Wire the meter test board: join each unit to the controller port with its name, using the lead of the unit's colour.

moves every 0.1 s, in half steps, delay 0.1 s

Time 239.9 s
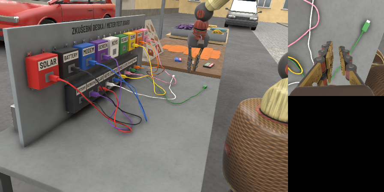C523 R569574533501597523600499498015e626441460

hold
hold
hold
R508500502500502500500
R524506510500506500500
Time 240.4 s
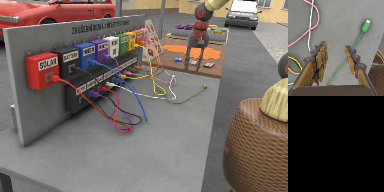C523 R569574533501597523600499498040e626441460

R538516518500514500500
R548526525500530500500
R558532529502542500500
R572532535502548500500
R578528535500548502500
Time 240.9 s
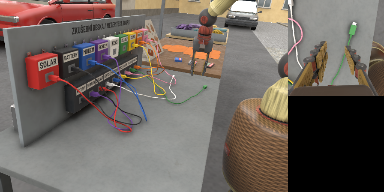C523 R581581540506597522596499473040e625443464

R568524529500540500500
R548522517502530500500
R524522506502516498500
R508518498502506498500
hold
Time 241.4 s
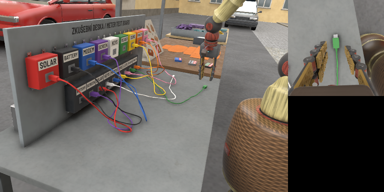C523 R593588545512598519585500448040e625445471

R502500498
hold
hold
R502510500500500500485
R502522500
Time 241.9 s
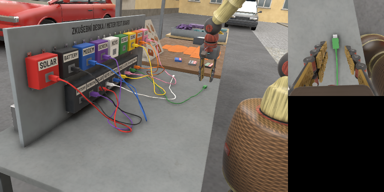C523 R593589545512597519585500448040e624446471

R504530498
R502530498
R502528498
R502526498
R502520498
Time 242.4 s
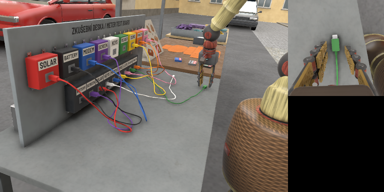C523 R593597546512597519585500448040e621449476

R502512498
R502502498
R506502496500500500500
hold
hold
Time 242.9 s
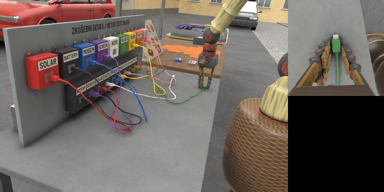C523 R593600546511597520585501448025e621451478

hold
hold
R504500496500500498488
hold
hold
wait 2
